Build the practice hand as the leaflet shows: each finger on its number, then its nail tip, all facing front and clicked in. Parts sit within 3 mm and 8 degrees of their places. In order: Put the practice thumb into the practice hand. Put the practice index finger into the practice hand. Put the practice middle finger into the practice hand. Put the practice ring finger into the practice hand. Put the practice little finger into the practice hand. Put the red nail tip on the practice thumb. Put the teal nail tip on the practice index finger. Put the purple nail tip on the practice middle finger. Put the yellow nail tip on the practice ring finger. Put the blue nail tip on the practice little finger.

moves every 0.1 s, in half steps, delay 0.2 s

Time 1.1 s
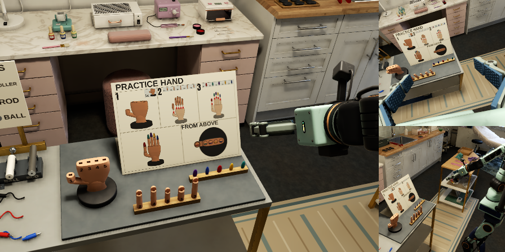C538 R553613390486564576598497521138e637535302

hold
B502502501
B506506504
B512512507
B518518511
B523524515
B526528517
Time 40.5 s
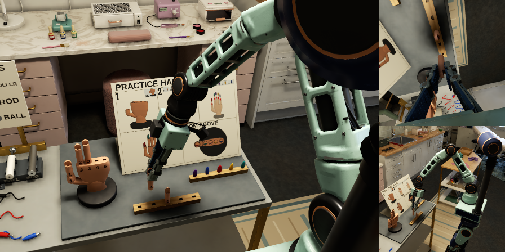C538 R481681426469595491527500404016e550552392

R420438524
R412452528499500502500
R406468529
R403480529
R413496526
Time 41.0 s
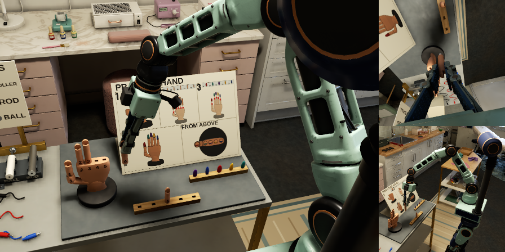C538 R460666433469595490528499404016e541556392

R432508522
R456516515
R475518508
R489510504
hold
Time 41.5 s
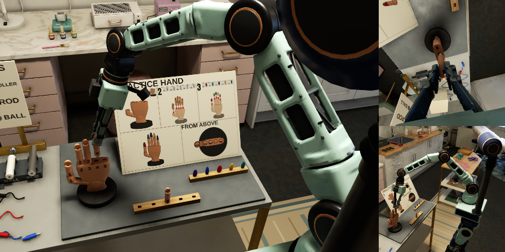C538 R444668438469595490527499404016e530566397

hold
hold
R500508500e493502496
R500516500
R500522500
R502520501
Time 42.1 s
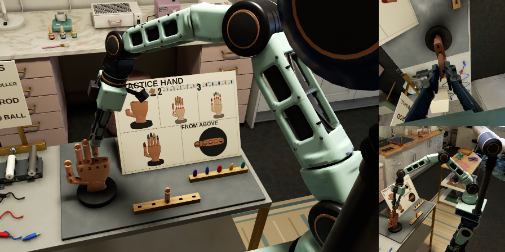C538 R444669438469594490527499404016e529566396

R502522501
R503522500
R503522500
R504522501
R503524503
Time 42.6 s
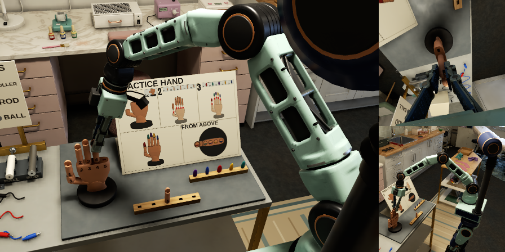C538 R444674438468594491527500404016e528568397

R502522501
R502510501
R500500500
R500496500
hold
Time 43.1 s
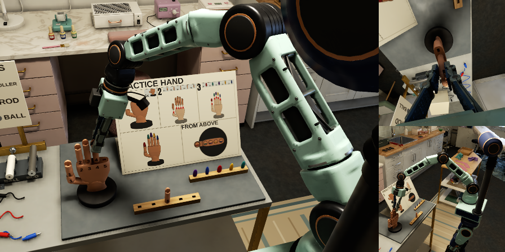C538 R444674438468594491527500404016e528568397

hold
R502496501500500500520
hold
hold
hold
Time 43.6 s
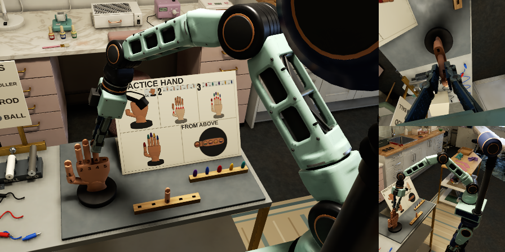C538 R444673438468594491527500404024e528567397

hold
hold
R500492500
R500476500
R510458501
R527446502
